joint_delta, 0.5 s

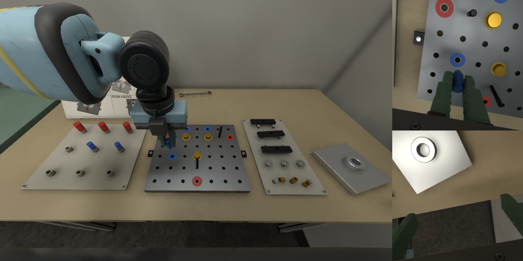R joints 69 116 -31 116 113 -90 12, 322 -523 135, -1 1 -100, 0 -100 -1, 110. L joints 142 27 -98 112 108 -85 82, 433 75 96, 0 0 -100, 0 -100 0, 15. Torso joints 341. Base. Head 0 48. Camera 215 -1 384, 67 0 -74, 0 -100 0

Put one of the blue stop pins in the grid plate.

R501501499500500501499500 L468497468514455538512493 B500500500 E499500
